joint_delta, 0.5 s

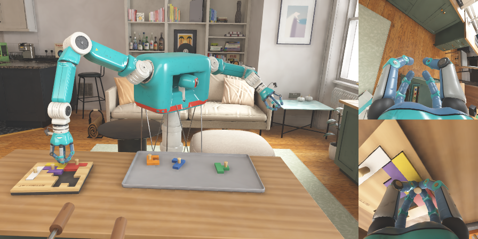R joints 36 123 -108 100 138 -25 -112, 103 -715 42, 0 -3 -100, 48 88 -3, 7, tips 0 -11 121, 10 0 121, 0 9 121, -10 0 121. L joints 27 78 -32 133 -151 74 84, 497 371 178, 75 16 -65, 60 27 76, 30, tips 0 22 123, 22 0 123, 0 -21 123, -21 0 123. Torso joints 411. Base. Camera 1205 -1142 533, -68 68 -27, 71 71 2

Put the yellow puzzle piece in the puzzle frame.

R500492496496505505497493t500514492i481498488m500482488r518498488 L501499499500500501499500i500500500m500500500r500500500 B500500500
